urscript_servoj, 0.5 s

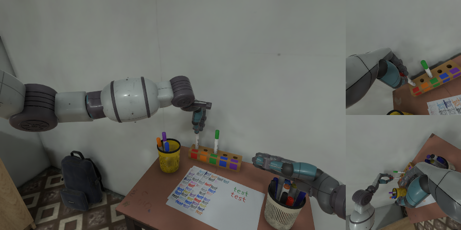R joints 19 28 -1 83 95 -70 41, 640 -245 247, -12 99 0, 81 10 -58, 40, tips 22 28 153, 34 88 154, 9 88 154. L joints 48 16 -49 77 3 -70 59, 814 65 158, 9 2 -100, -97 -24 -9, 4, tips 22 -44 153, 34 -65 154, 9 -72 155. Torso joints 561. Base. Camera 182 -328 595, 68 58 -45, 64 -77 -2
servoj([0.3236, 0.4959, -0.0137, 1.4448, 1.6662, -1.2286, 0.7095]) # right
rq_move(170) # right
set_thumb([0.022, 0.028, 0.153]) # right
set_index([0.034, 0.088, 0.154]) # right
set_middle([0.009, 0.088, 0.154]) # right
servoj([0.8320, 0.2815, -0.8485, 1.3384, 0.0514, -1.2234, 1.0273]) # left
rq_move(247) # left
set_thumb([0.022, -0.044, 0.153]) # left
set_index([0.034, -0.065, 0.154]) # left
set_middle([0.009, -0.072, 0.155]) # left
set_torso([0.561])
set_base([0.000, 0.000, 0.0000])

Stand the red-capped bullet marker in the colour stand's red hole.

rq_move(169) # right
servoj([0.8342, 0.2724, -0.8458, 1.3077, 0.0626, -1.2087, 1.0182]) # left
rq_move(255) # left
set_thumb([0.021, -0.055, 0.150]) # left
set_index([0.033, -0.062, 0.153]) # left
set_middle([0.008, -0.063, 0.152]) # left
set_base([0.000, 0.000, -0.0001])
